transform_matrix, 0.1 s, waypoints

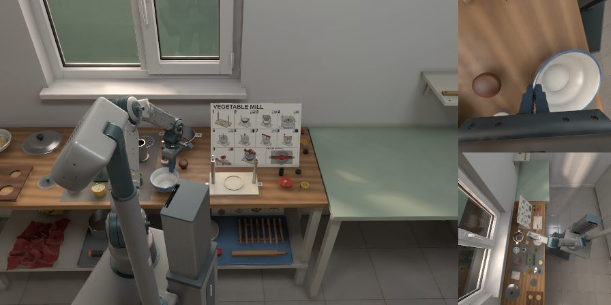R 153 -510 57, 2 21 -98, 7 97 21, 4. Base. Camera -438 613 1272, 21 -72 -67, -96 -29 1
matrix: -0.997 0.070 0.015 0.153 0.072 0.975 0.211 -0.510 0.000 0.212 -0.977 0.057; gripper: 0.004
base: 0.000 0.000 0.000

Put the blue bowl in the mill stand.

matrix: -0.998 0.062 0.014 0.153 0.064 0.976 0.209 -0.511 -0.001 0.209 -0.978 0.057; gripper: 0.000
base: 0.000 0.000 0.001
